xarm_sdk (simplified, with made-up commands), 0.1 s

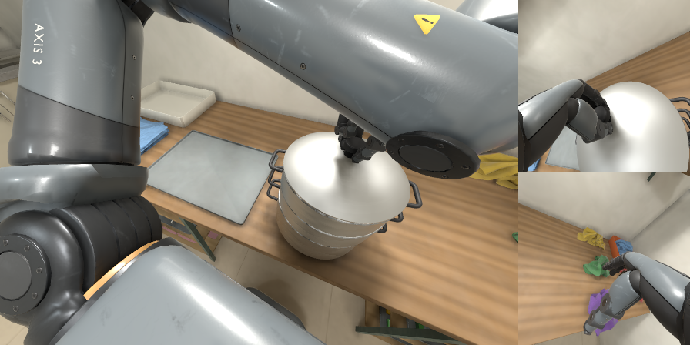R 400 -442 309, 1 0 -100, 90 -43 1, 96, tips 17 -13 122, 29 106 123, 6 107 125, -18 107 121. L 420 2 287, 3 0 -100, -87 -49 -3, 18, tips 17 -29 122, 25 -64 124, 6 -63 124, -14 -42 57. Base. Camera 118 38 503, 57 32 -76, 49 -87 0
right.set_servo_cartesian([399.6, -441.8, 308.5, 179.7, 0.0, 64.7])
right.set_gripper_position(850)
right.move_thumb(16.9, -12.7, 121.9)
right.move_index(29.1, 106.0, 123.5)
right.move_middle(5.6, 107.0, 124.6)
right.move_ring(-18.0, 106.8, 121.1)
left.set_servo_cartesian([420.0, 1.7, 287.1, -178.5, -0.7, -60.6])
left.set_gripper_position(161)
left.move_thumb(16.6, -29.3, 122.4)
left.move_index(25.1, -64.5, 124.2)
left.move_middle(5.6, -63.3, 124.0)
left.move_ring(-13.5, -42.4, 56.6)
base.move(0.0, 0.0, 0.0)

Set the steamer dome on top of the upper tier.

right.set_servo_cartesian([399.4, -441.5, 308.8, 179.7, 0.0, 64.7])
right.move_thumb(16.8, -12.7, 121.9)
left.set_servo_cartesian([420.1, 1.6, 282.0, -178.5, -0.7, -60.6])
left.set_gripper_position(30)
left.move_thumb(20.3, -56.3, 112.4)
left.move_index(24.2, -47.9, 118.5)
left.move_middle(5.6, -49.2, 118.0)
left.move_ring(-13.4, -42.4, 56.6)
